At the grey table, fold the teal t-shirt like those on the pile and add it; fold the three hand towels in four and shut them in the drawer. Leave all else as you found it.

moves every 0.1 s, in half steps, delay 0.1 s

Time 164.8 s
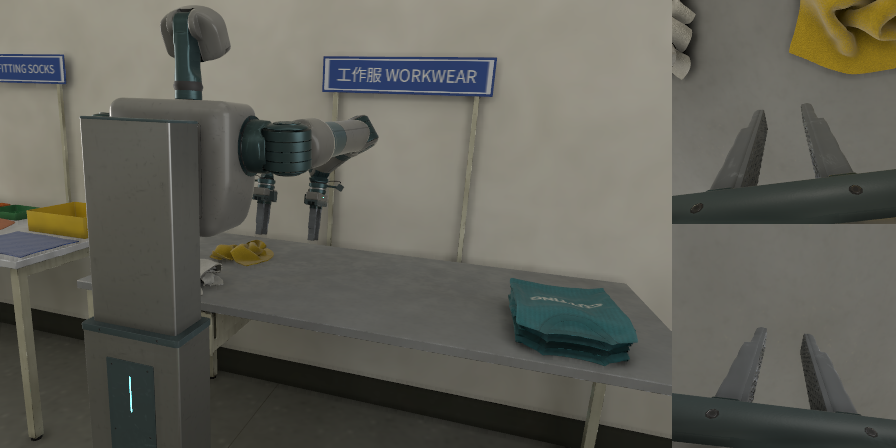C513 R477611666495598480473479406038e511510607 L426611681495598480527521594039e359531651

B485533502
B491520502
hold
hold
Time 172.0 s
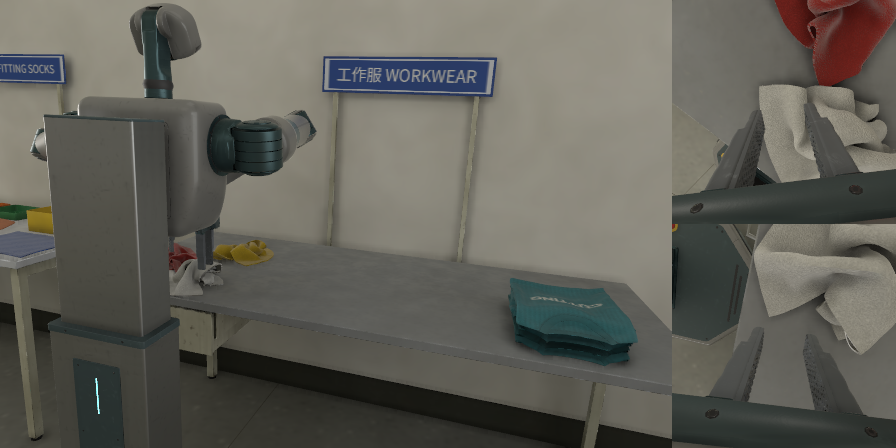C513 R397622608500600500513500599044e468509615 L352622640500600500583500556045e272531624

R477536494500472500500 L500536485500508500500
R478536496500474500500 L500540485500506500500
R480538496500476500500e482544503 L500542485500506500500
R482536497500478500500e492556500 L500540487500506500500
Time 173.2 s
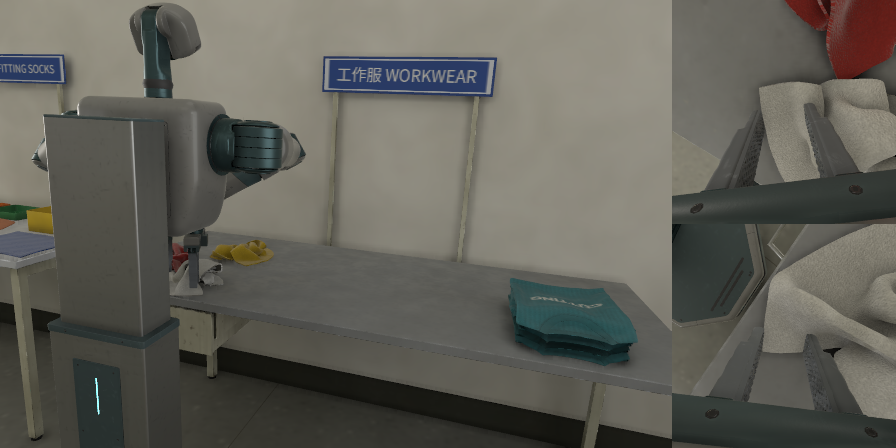C513 R389637607500600499481501598044e461526616 L352637636501600500587499549045e274538623

hold
hold
R503498497
L504496499
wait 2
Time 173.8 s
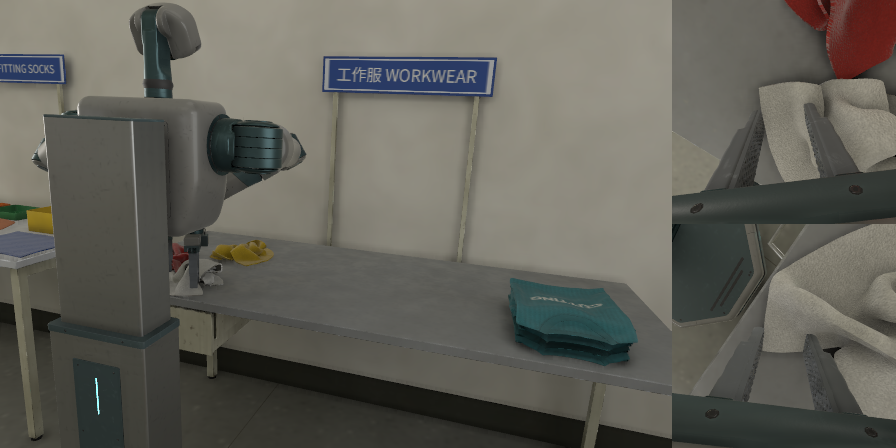C513 R390637607500600499481500598044e462526615 L352637636501600500587499549045e274538623

hold
L501498498
hold
L501500498
R502502499 L501502498
R500506500 L504506499
R501512502 L504510499
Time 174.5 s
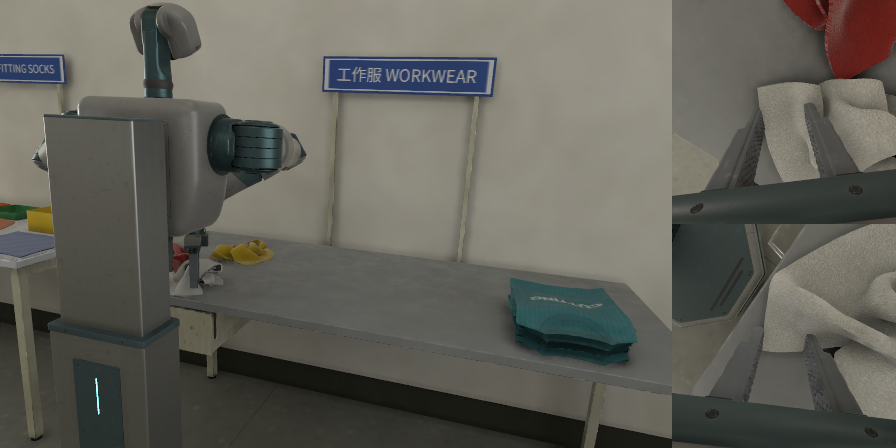C513 R390637607500600499481500598044e462526615 L352637636501600500587499549045e274538624

R501516502 L504514499
R501518502e501524498 L504518499
R502520499e507534496 L504518499
R501518498e511538495 L504518499
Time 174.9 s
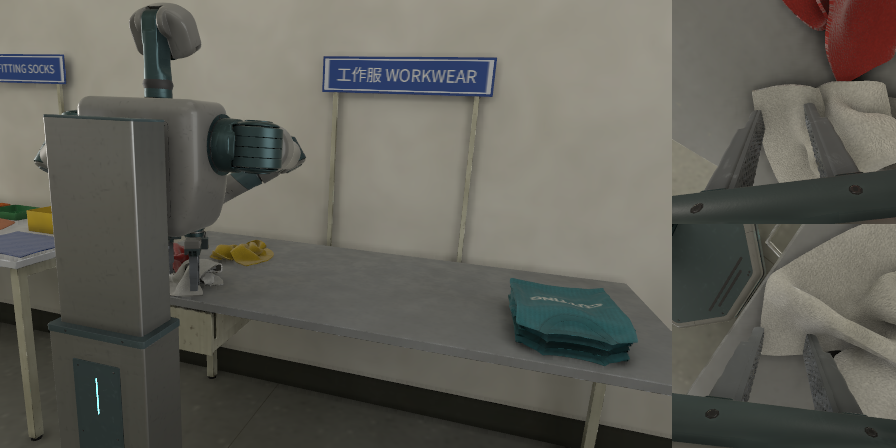C513 R389641608500600499481501598044e462530615 L353641636501600500587499549045e275540624

R501518498e513538494 L501518498
R501516498e505534494 L501516498
R499512498 L501512498
L499510498
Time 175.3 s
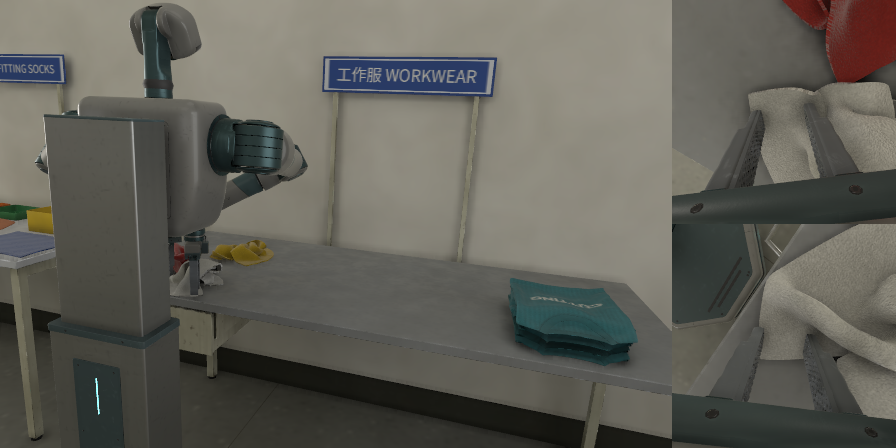C513 R389644608500600499481501598044e463535614 L353643636501600501587499549045e276541624

L499510498499500502500
hold
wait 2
R502502499500500500493 L499508498499500502495
hold
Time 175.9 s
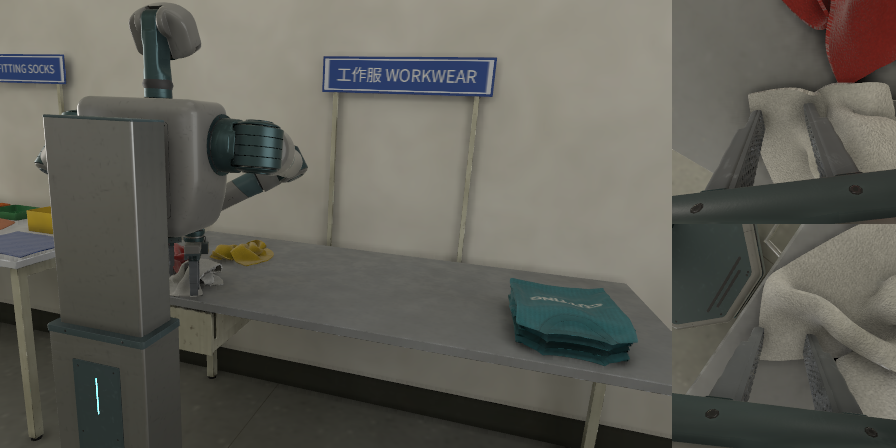C513 R389644608500600500481500598044e463535614 L353643636501600501587499549044e276541624

hold
R501502498
hold
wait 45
R501502498500500500496 L499508496497500503493
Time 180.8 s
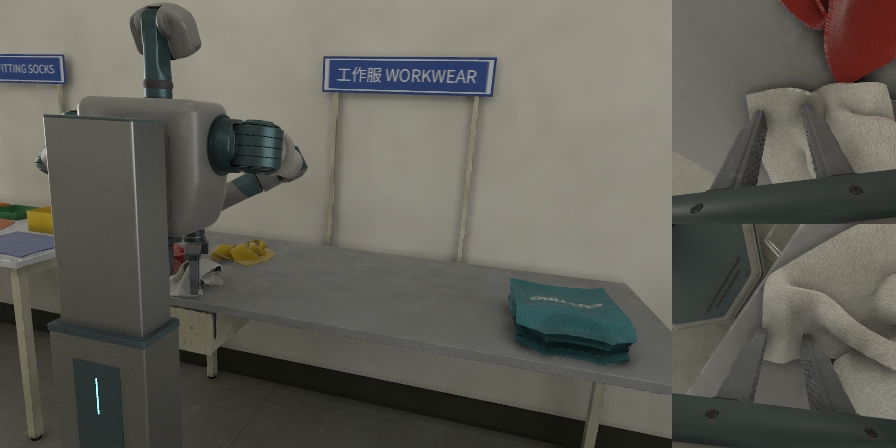C513 R389644608500600500481500598037e463535614 L353643636501600501587498549039e276541624

hold
L496510495
hold
R501502498500500500494 L496510495499500502495
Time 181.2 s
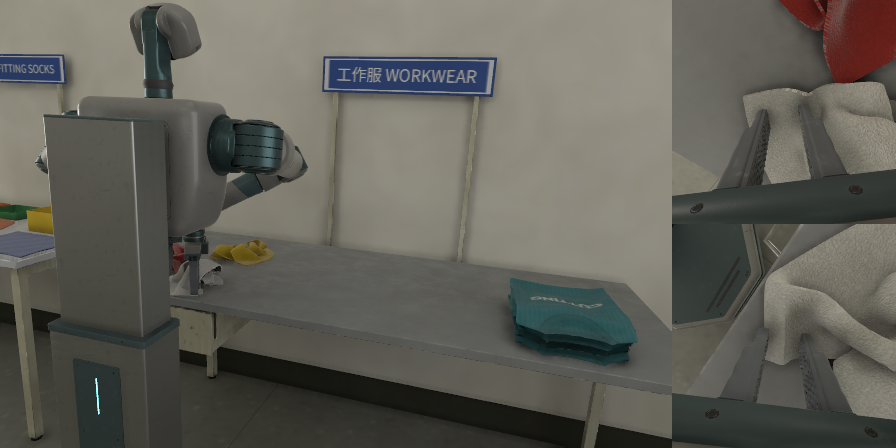C513 R389644608500600500481500598033e463535614 L354643637501600501587498548033e276541624

hold
hold
hold
R501502498500500500495 L496508495497498503494
hold
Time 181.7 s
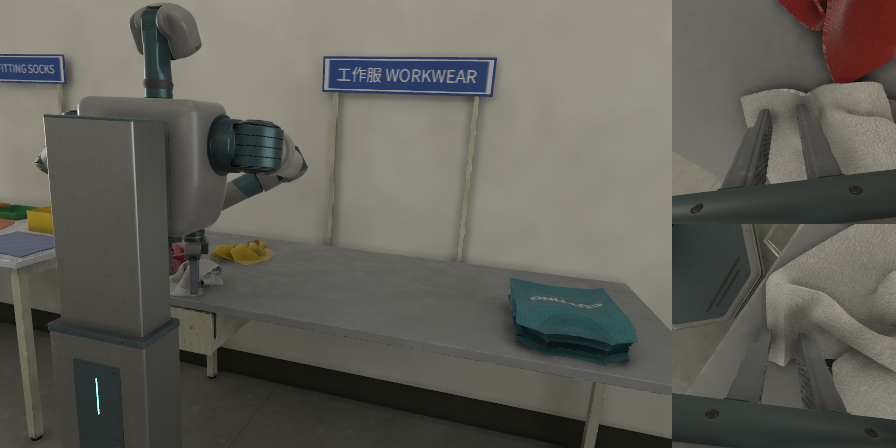C513 R389644608500600500481500598023e463535614 L354643637502600501588498548022e276541624

hold
hold
R501502498500500500494 L496510495499500502495
hold
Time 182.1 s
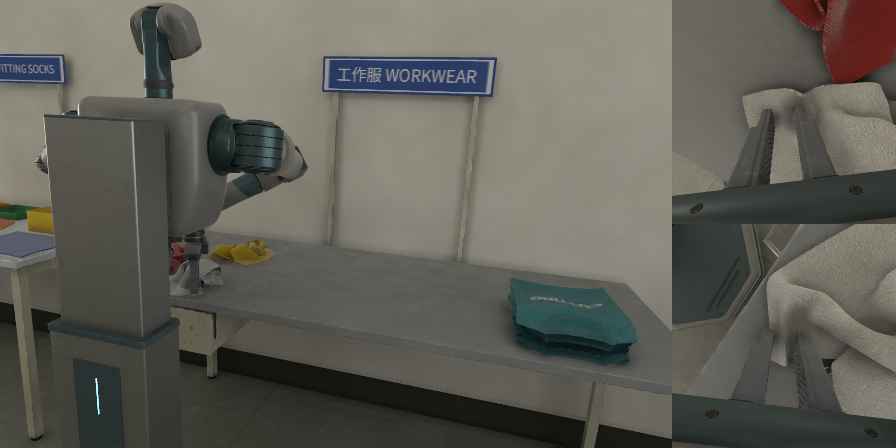C513 R389644608500600500481500598017e463535614 L354643637502600501587498549018e276541624

hold
hold
R501502498500500500495 L496510493497500505494
hold
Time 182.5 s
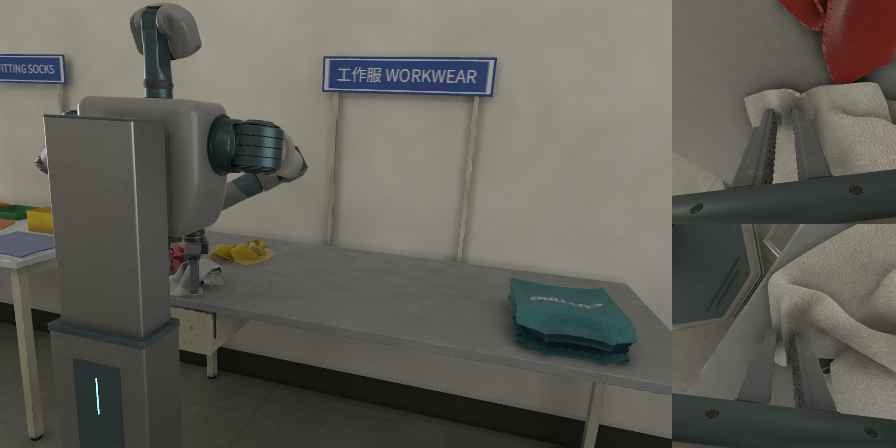C513 R389644608500600500481500598012e463535614 L354643637502600501587498549012e276541624

hold
hold
R501502498500500500496 L496510493499500502496
hold
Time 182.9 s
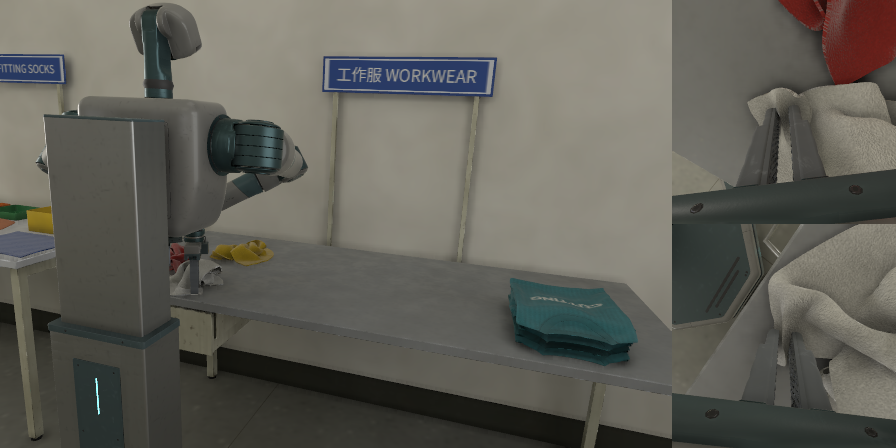C513 R389644608500600500481500598008e463535614 L354643637501600501587499549007e276542624

hold
hold
R501502498498500499495
hold
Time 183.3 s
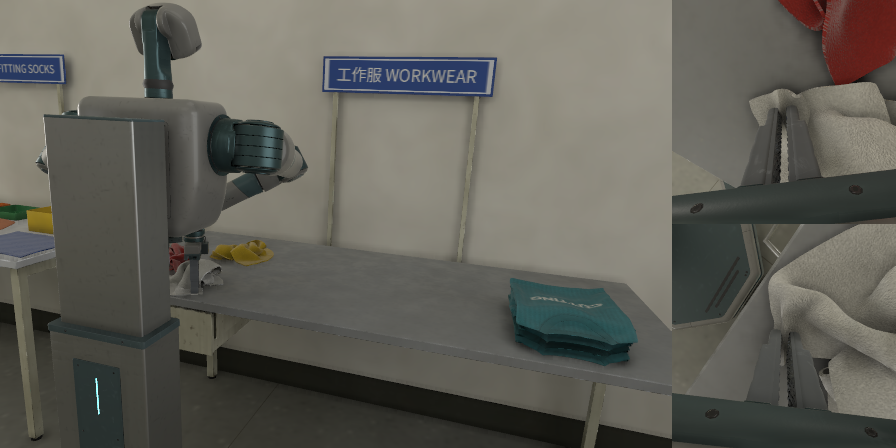C513 R389644608500600500481499598004e463535614 L354643637501600501587499549008e276542624

hold
R501502498500500500500
hold
hold
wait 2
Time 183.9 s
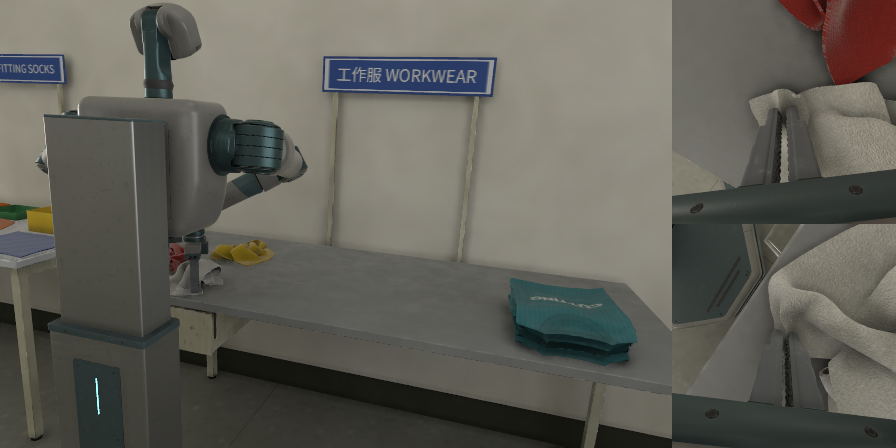C513 R389644608500600500481500598004e463535614 L354643637501600501587499549007e276542624

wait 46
R503492497500502500500 L496498495496498501500
R505480496 L496488495496496501500
R507468496500504500500 L499474496498494501495
R508458498500506500500 L501462498499492502500
R510450497500508500500 L504450499501492502500
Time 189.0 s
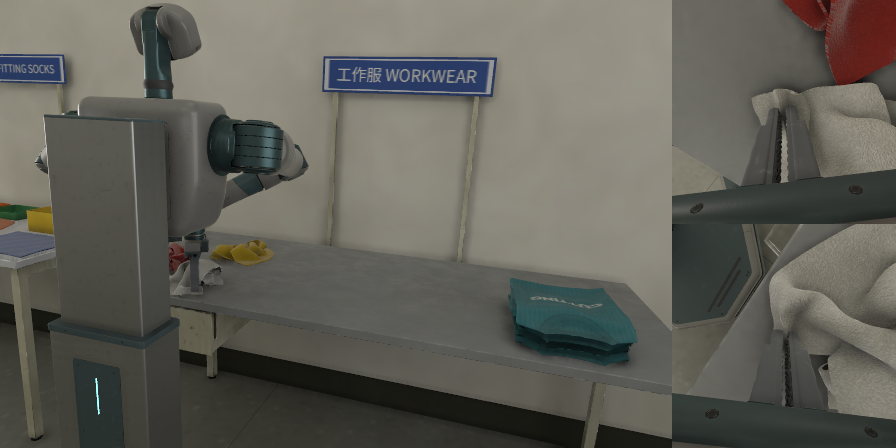C513 R390641608500600500482500598004e464533614 L353641636501600500586499550004e275541624

R511444497500508500500 L508444498500490500500
R513440496500508500500 L506438498500490500500
R516436497500510500500 L508436498500488500500
R518432497500512500500 L505432496500484500500e497468503
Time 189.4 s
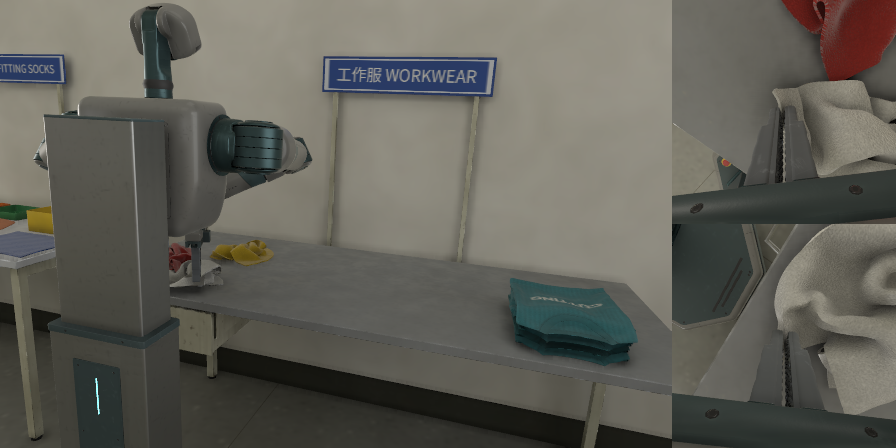C513 R392631608500600500487500599004e468525615 L354631636501600500583499555004e274536624

R520428498500514500500 L507428496500480500500e497462505
R525424499500514500500 L509422495500476500500e502464506
R528420502499514498500 L510418493498474501500
R533416505500516500500e535436492 L510416493498472501500
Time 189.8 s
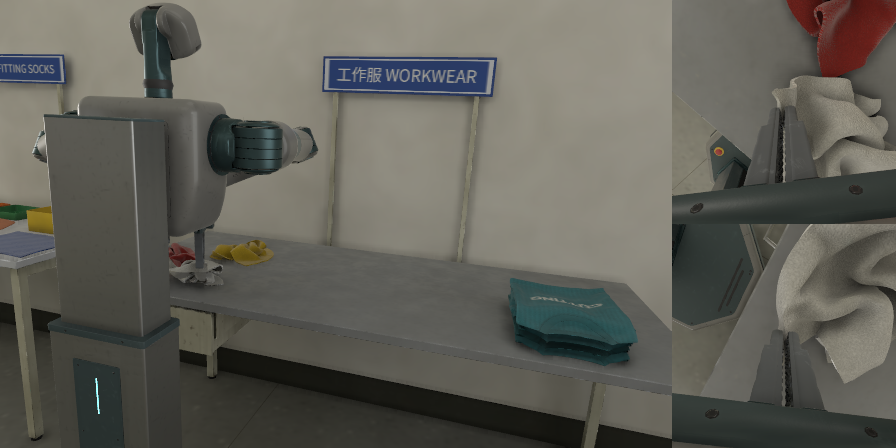C513 R395619608500600500495500600004e474516615 L355619636501600500576499565004e273530625

R535414506500516500500 L510414493498472501500
R540412507500518500500 L514412490500472500500
R542410506498518501500 L516408489501470502500
R545406505498518499500 L517406488501470502500
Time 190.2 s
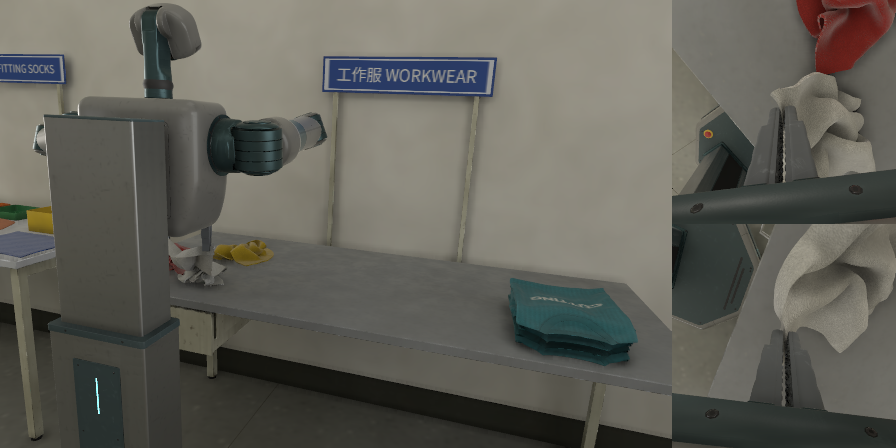C513 R401604610500600500504500600004e482505612 L357604635501600500564499576004e273524625

R547406503499518498500 L517404488499468502500
R546404501500516500500 L519404488498472501500e515454514
R548404498500514500500 L523404485500476500500
R549400496500510500500 L526400484500482500500
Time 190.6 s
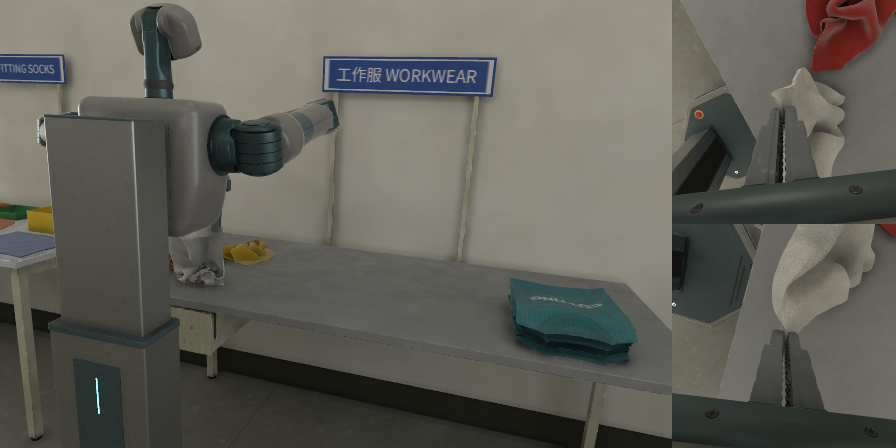C513 R409588611500600500514500599004e491493607 L360588634500600500550500586004e276516628

R550400493499508498500 L530400483500486500500
R554398492499508498500e553434455 L537398483500488500500
R555398494500508500500e556436450 L540398480498490501500e544438520
R558398491500508500500 L546396478498490501500
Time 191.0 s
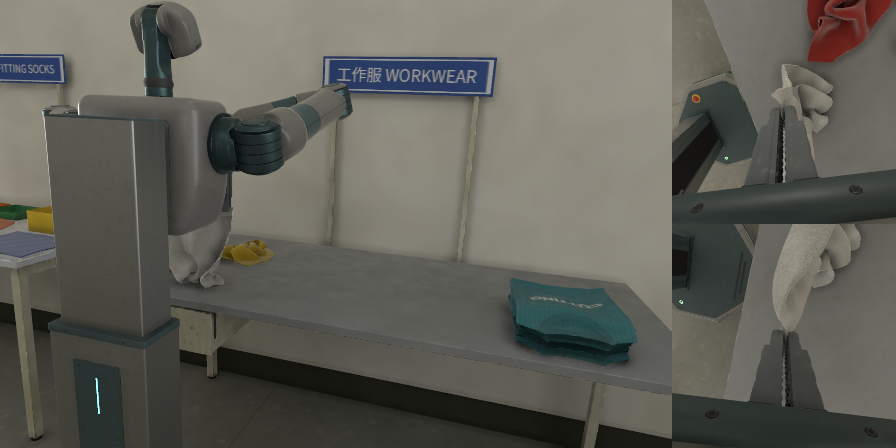C513 R417571610500600500519500598004e501482600 L365571631501600501543499590004e281507631

R559398488498508501500 L549396477500490500500
R561400486498508499500 L553400474500488500500
R561402486499508498500 L553402474500488500500
R560406484499506498500 L555406473500488500500
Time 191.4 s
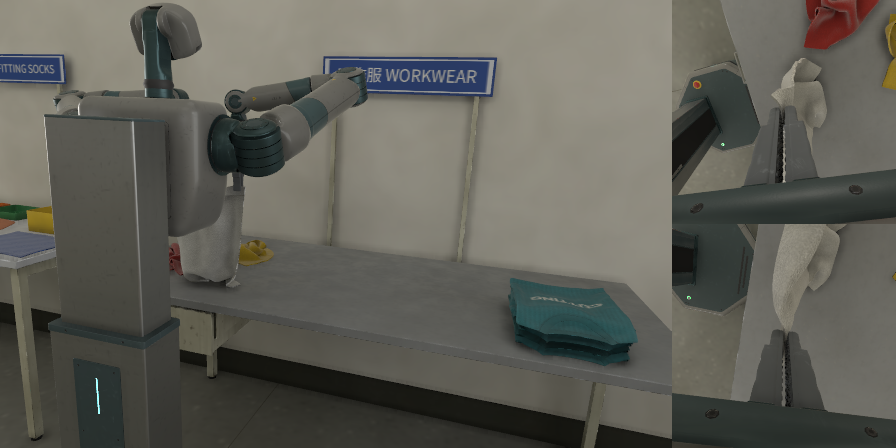C513 R427553609500600500523500597004e511473590 L373553628500600500537499593004e291495635

R561410482500506500500e552462438 L557410473500490500500
R563416479500508500500e552466436 L558416472500490500500
R564420477500508500500e550470437 L560420471500490500500
R563426475e547478440 L558426472
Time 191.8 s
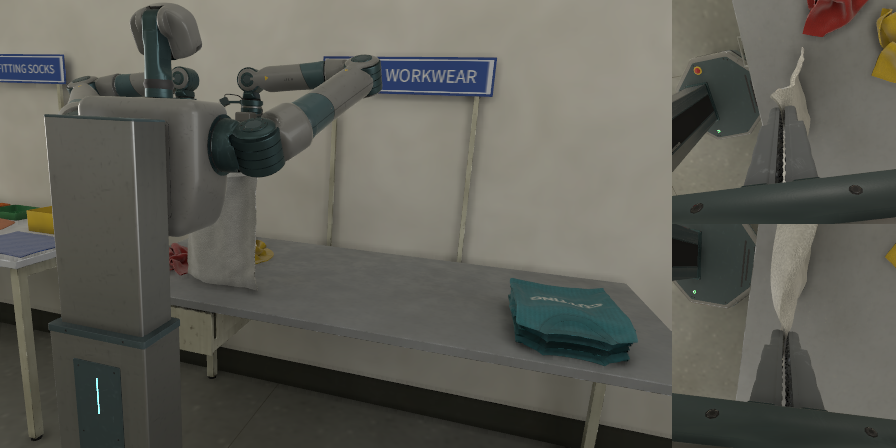C513 R438538606500600500527500596004e520467579 L383538624500600500532499595004e302484637

R563430473 L558430472500494500500
R565436472 L558436472e566444499
R565440472 L560438471
R567444472 L562442471
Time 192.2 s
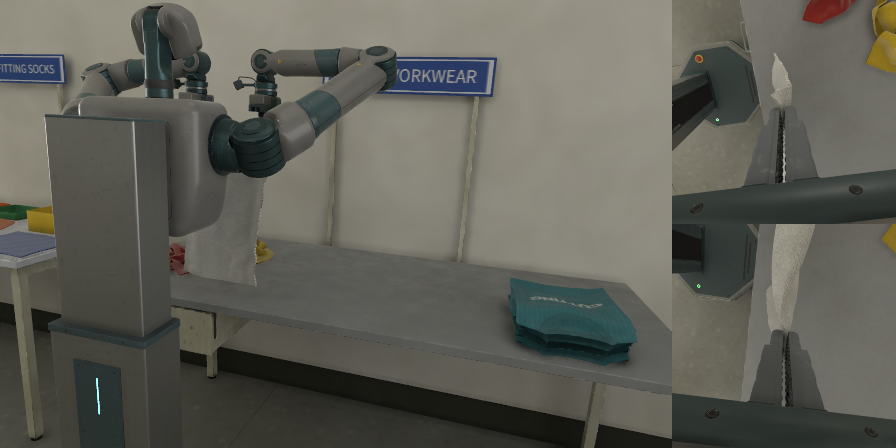C513 R449527602499600500528500596004e528464568 L393527619500600500529500596004e313474637

R564446470 L564446470
R565450472 L562452471
R562454471 L562456471
R560458471499502498500e533502448 L558460472
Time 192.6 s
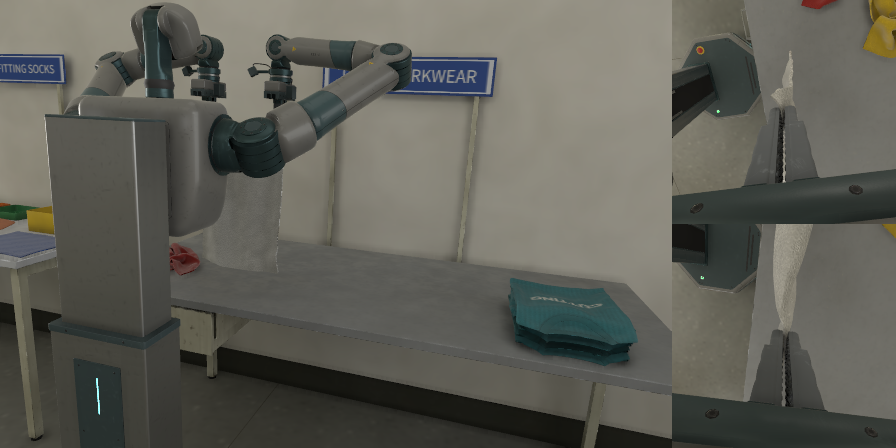C513 R460518598499600500528500596004e536465558 L404518615500600500529500596004e325467636

R557464473e531504449 L557462473
R553466474e528506454 L553466476
R549470477e526508461 L549470477
R546472478e523510466 L544474479
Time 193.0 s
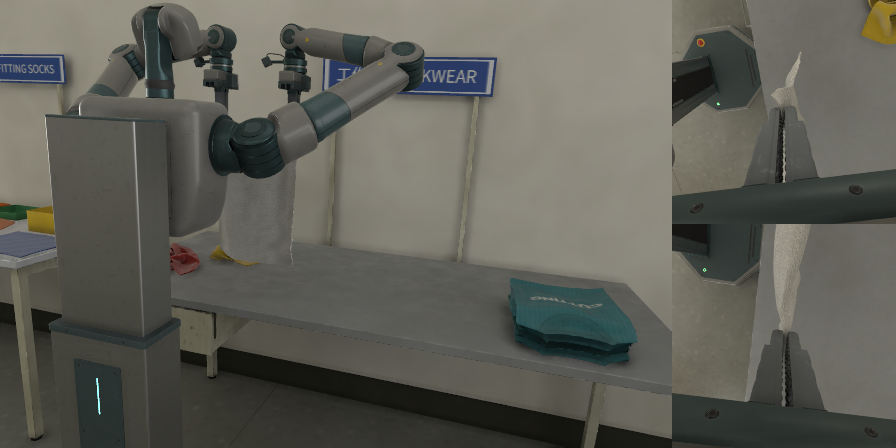C513 R470512593500600500529500596004e541465550 L414512610500600500529500596004e336461634

R540476480e520510469 L540476480
R534480481e517510474 L535480483
R526482484e513508479 L527482486
R516488489e509504487 L516488491
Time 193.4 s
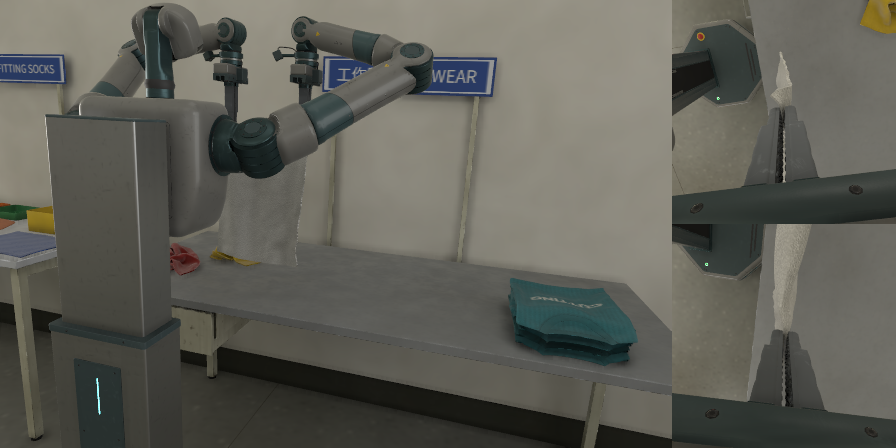C513 R478508590500600500529500596004e544467544 L421508607500600500529500596004e343458632

L505494494
hold
hold
R498498499
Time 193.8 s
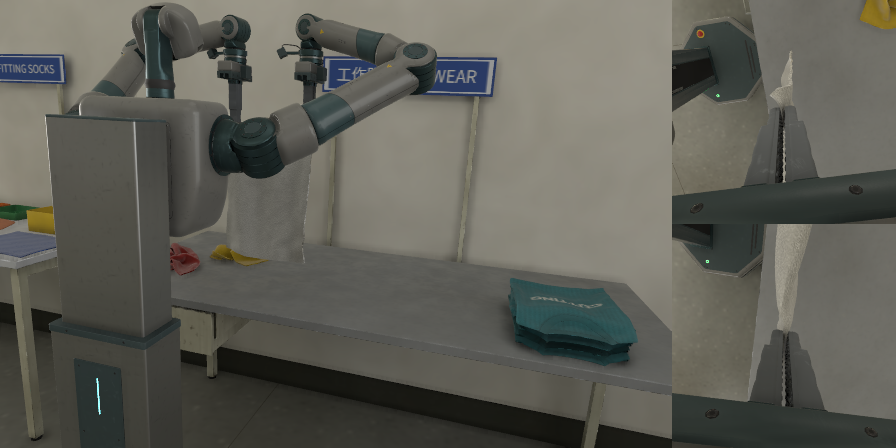C513 R479507590500600500529500596004e544467543 L423507607500600500529500596004e344458632

hold
hold
hold
R494498500 L495498497
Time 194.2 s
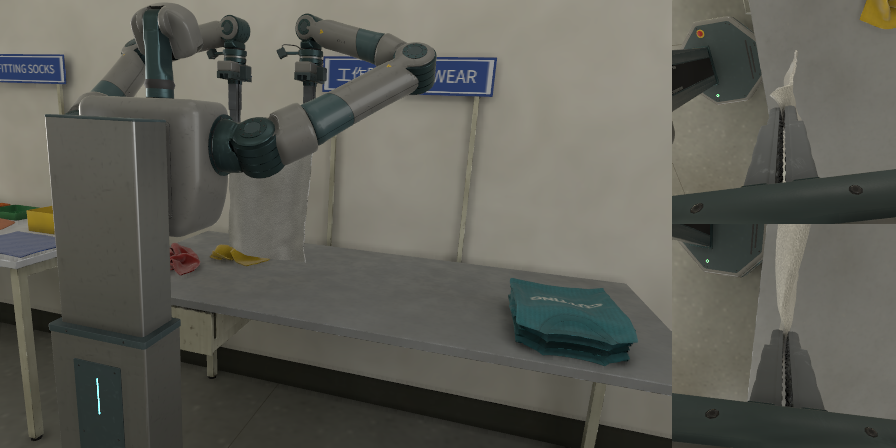C513 R480507590500600500529500596004e545467543 L423507607500600500529500596004e344458632

hold
hold
hold
R497498497
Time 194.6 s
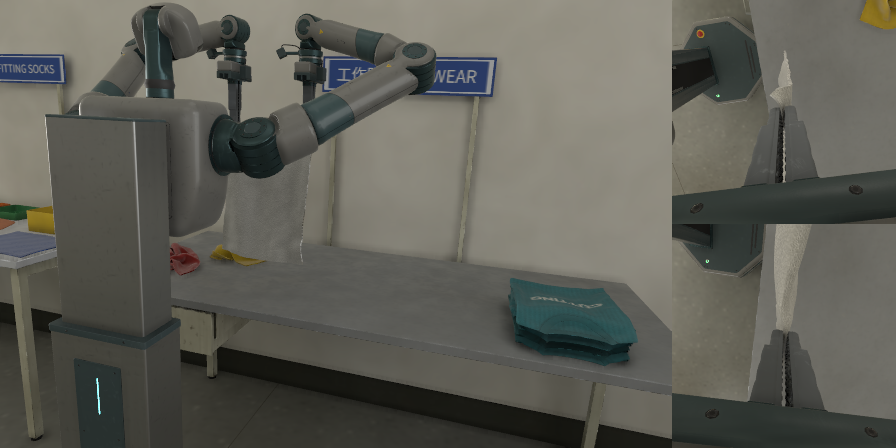C513 R479507590500600500529500596004e544467544 L423507607500600500529500596004e344458632

hold
hold
hold
hold
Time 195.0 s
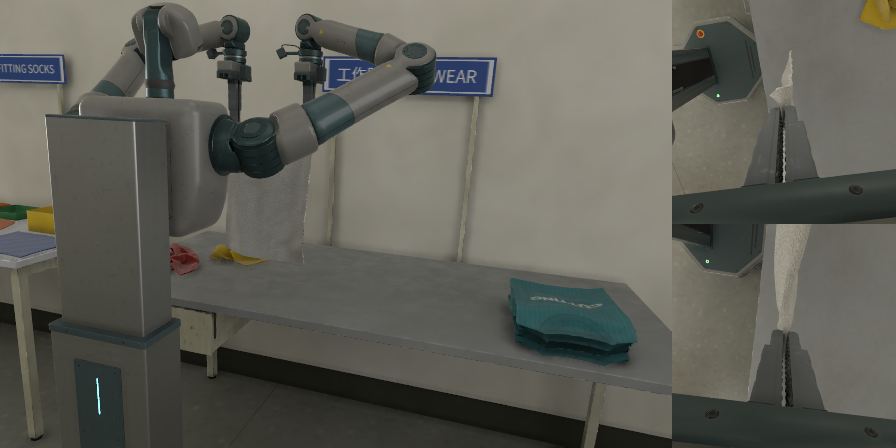C513 R479507590500600500529500596004e544467544 L423507607500600500529500596004e344458632

hold
hold
hold
hold
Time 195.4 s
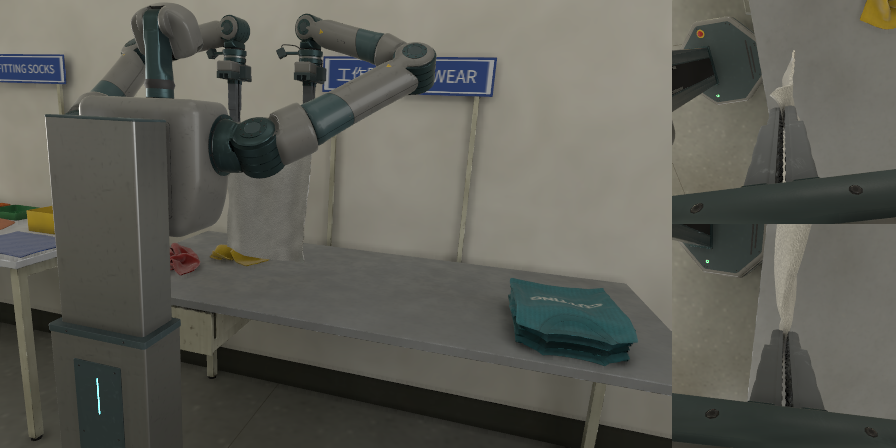C513 R479507590500600500529500596004e544467544 L423507607500600500529500596004e344458632

hold
hold
hold
hold
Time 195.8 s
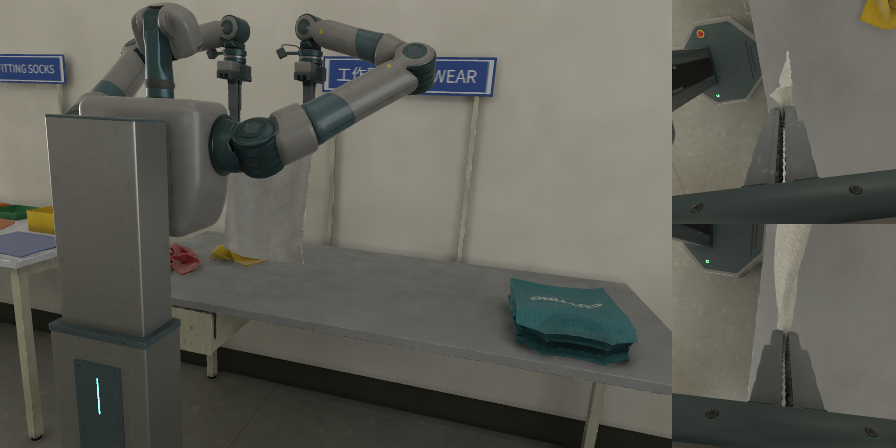C513 R479507590500600500529500596004e544467544 L423507607500600500529500596004e344458632

hold
hold
hold
hold
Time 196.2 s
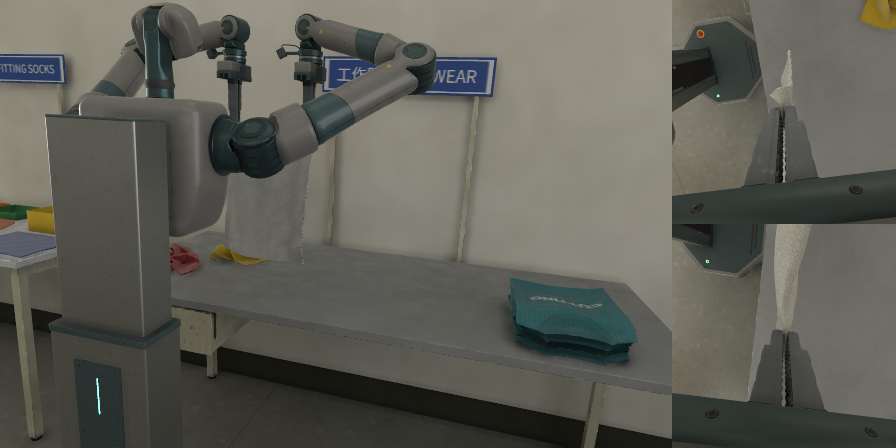C513 R479507590500600500529500596004e544467544 L423507607500600500529500596004e344458632

hold
hold
hold
hold
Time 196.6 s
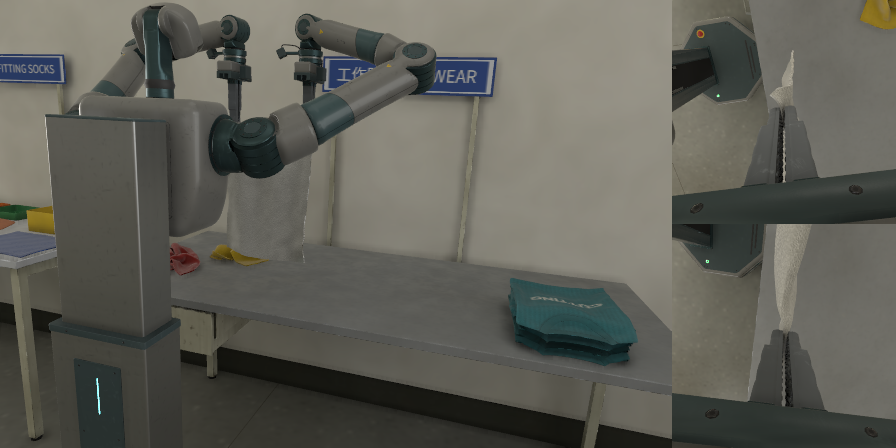C513 R479507590500600500529500596004e544467544 L423507607500600500529500596004e344458632

hold
hold
hold
hold
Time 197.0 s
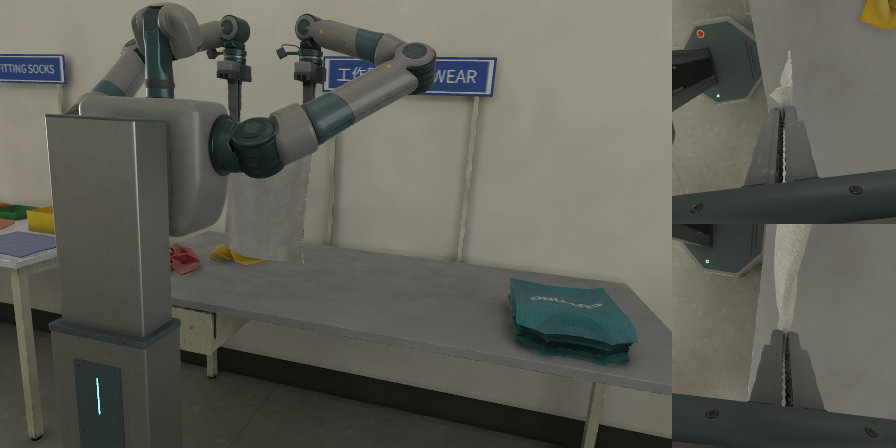C513 R479507590500600500529500596004e544467544 L423507607500600500529500596004e344458632

hold
hold
hold
hold
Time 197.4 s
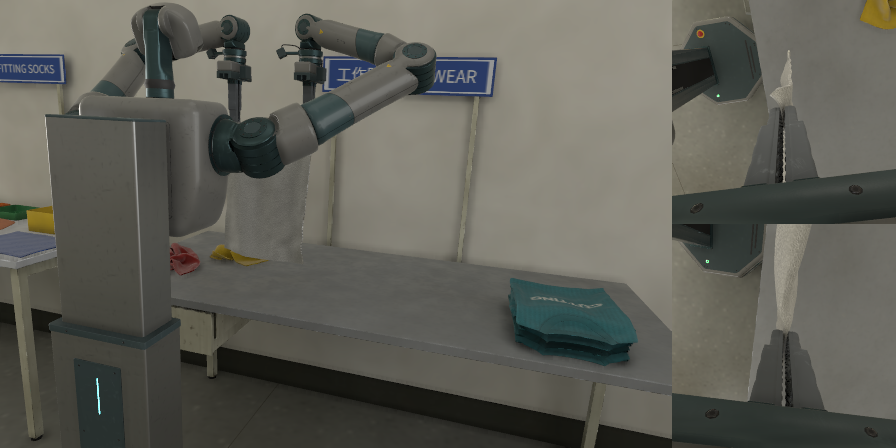C513 R479507590500600500529500596004e544467544 L423507607500600500529500596004e344458632

hold
hold
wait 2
R495500491498502501500 L493502492498498501500
R493504485496502501500 L492506486496498501500
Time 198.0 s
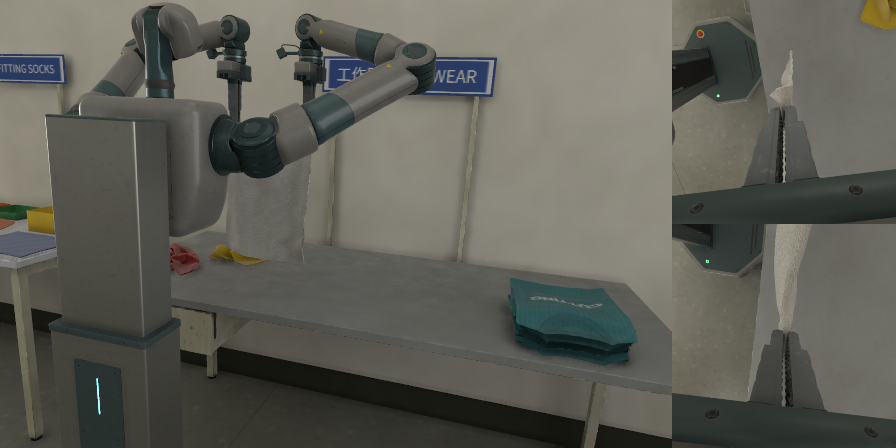C513 R479507590500600500529500596004e544467544 L423507607500600500529500596004e344458632

R492506480496500501500 L492508480
R491508476494500502500 L491508476494500502500
R491510471494500502500 L489510472494500502500
R491512469492500502500 L489514470492500502500
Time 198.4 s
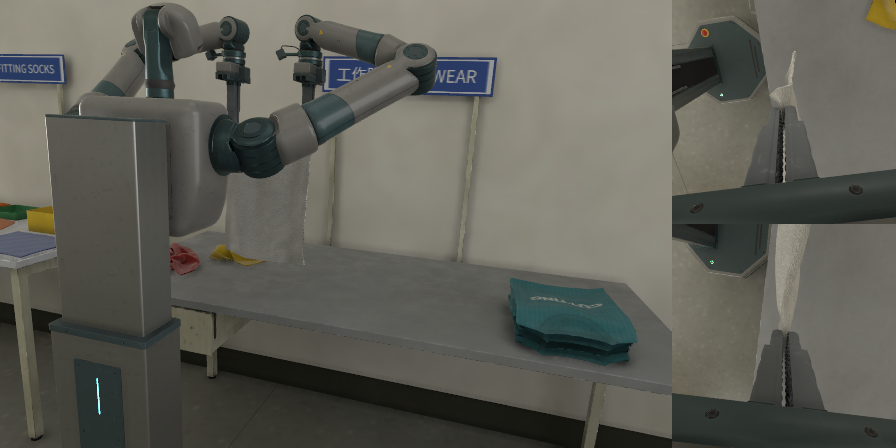C513 R478509586499600497529503596004e545467543 L422508604499600498529502596004e344458633

R490516467492500502500 L488516468492500502500e501506504
R490518466490500503500 L488518468490500503500e501506504
R490518466490502503500 L488518466490500503500e502508506
R489520464490502503500 L489520464490498503500
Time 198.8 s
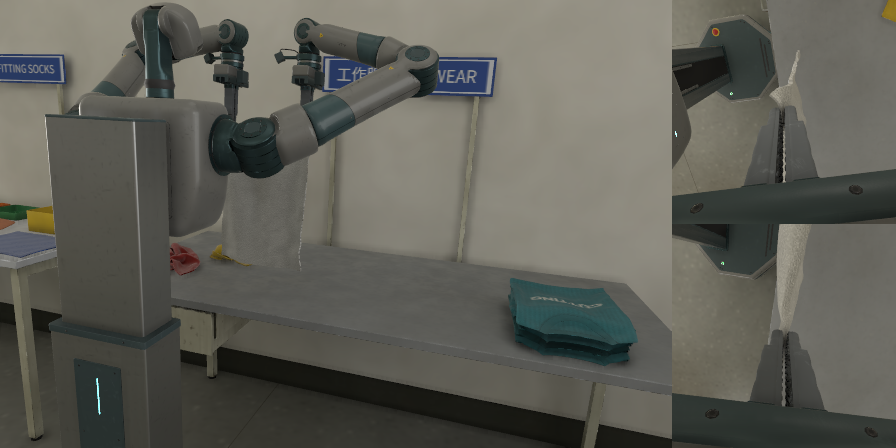C513 R477512581498600493529507596004e546469542 L420512598498600493529507595004e344459633

R489522464489500503500 L489522464490498503500
R489524464489500503500 L488524462489500503500
R489526464489500503500 L489526464489500503500
R489528464489500503500 L489530464487500504500
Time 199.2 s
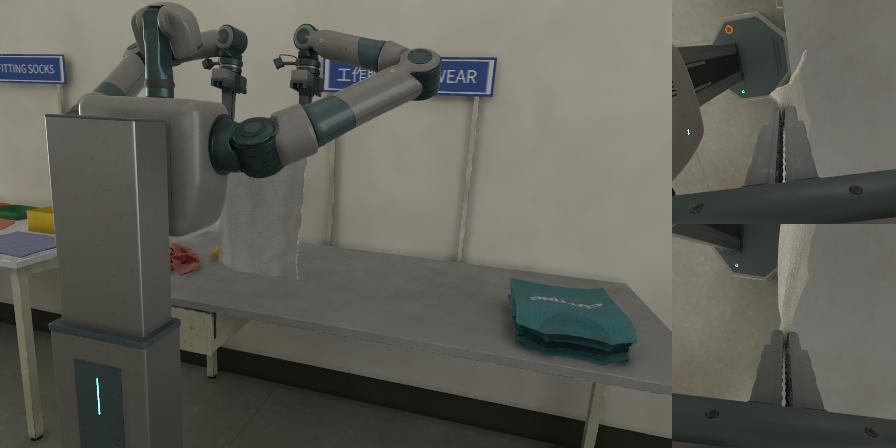C513 R476515576496599488529513595004e547471541 L419515593496599489528512595004e345461634

R490532466487500504500 L490532466487500504500
R492532465487500504500e509518495 L490534467487500504500
R493536469487500504500 L491536469488500502500
R493538471489500503500 L491538471488500502500
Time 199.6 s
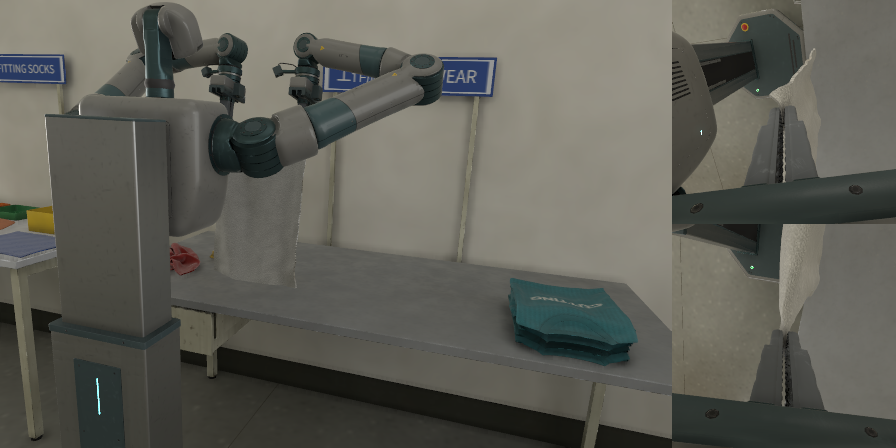C513 R475522570494598480528521594004e549474540 L418522587494598481528520594004e346466637

R494542475490500503500 L492542473490500503500
R494548475490500503500 L495550476490500503500e509532516
R495556476492500502500 L495558476490500503500
R498562478492500502500 L498562478492500502500
